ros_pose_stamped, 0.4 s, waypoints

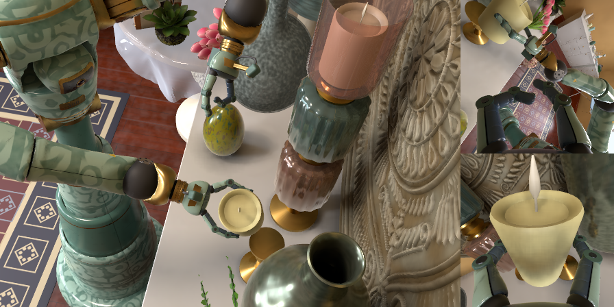R 552 104 212, 74 65 -18, 54 -74 -40, 62, tips 0 -35 96, 0 37 97. L 414 132 313, 41 -65 -64, -16 -74 65, 0, tips 0 0 96, 0 -7 72. Camera 820 -163 902, -44 38 -81, 58 81 6
right_pose: {position: {x: 0.5524, y: 0.1037, z: 0.2117}, orientation: {x: -0.759, y: -0.113, z: -0.540, w: 0.346}}
right_gripper: {position: 0.0618}
right_thumb: {thumb_x: 0.0000, thumb_y: -0.0355, thumb_z: 0.0964}
right_index: {index_x: 0.0000, index_y: 0.0372, index_z: 0.0967}
left_pose: {position: {x: 0.4143, y: 0.1323, z: 0.3126}, orientation: {x: 0.907, y: 0.000, z: 0.224, w: 0.358}}
left_gripper: {position: 0.0000}
left_thumb: {thumb_x: 0.0000, thumb_y: 0.0003, thumb_z: 0.0964}
left_index: {index_x: 0.0000, index_y: -0.0072, index_z: 0.0716}

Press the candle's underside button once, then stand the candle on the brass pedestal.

right_pose: {position: {x: 0.5843, y: 0.1347, z: 0.2025}, orientation: {x: -0.736, y: -0.264, z: -0.583, w: 0.219}}
right_gripper: {position: 0.0471}
right_thumb: {thumb_x: 0.0000, thumb_y: 0.0027, thumb_z: 0.0848}
right_index: {index_x: 0.0000, index_y: -0.0160, index_z: 0.0720}
left_pose: {position: {x: 0.4142, y: 0.1324, z: 0.3126}, orientation: {x: 0.907, y: 0.000, z: 0.224, w: 0.358}}
left_thumb: {thumb_x: 0.0000, thumb_y: 0.0001, thumb_z: 0.0963}
left_index: {index_x: 0.0000, index_y: -0.0071, index_z: 0.0714}
